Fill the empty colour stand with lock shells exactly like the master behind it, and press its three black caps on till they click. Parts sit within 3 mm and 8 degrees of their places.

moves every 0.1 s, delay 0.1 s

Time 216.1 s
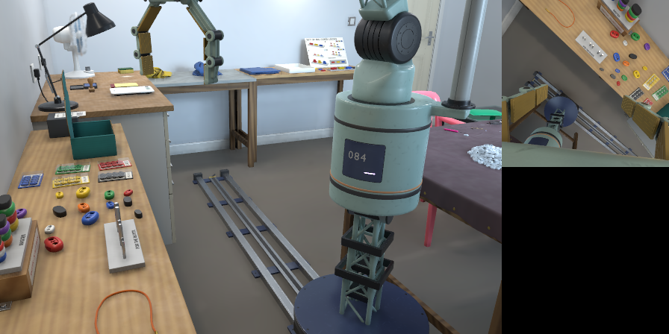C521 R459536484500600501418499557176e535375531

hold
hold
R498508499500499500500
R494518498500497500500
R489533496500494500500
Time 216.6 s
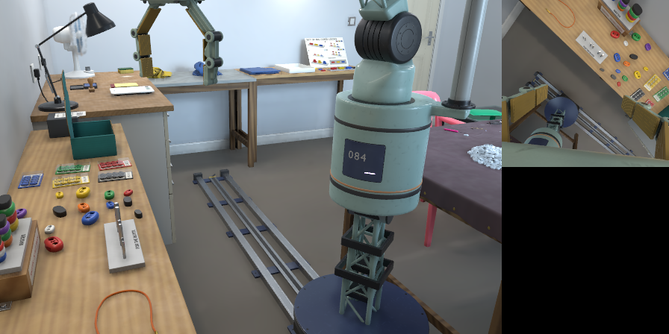C521 R459538484500600500417500556176e534375531

R487543495500492500500
R485550494500491500500
R484552494500491501500
R484551495499491501500
R484551495499491501500
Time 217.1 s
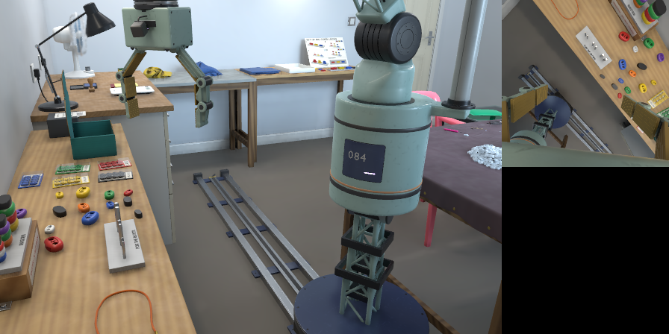C521 R451562481501600501410501543176e518387522

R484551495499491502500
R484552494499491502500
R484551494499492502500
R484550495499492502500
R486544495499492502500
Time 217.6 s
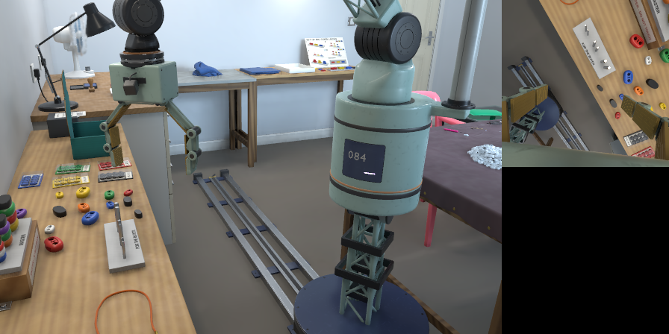C521 R443589478502600501404501528176e499404512

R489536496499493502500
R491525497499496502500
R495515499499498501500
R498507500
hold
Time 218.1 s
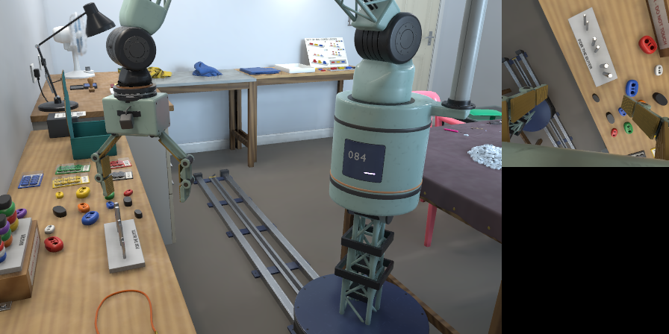C521 R438604477501600500402501519176e489417507

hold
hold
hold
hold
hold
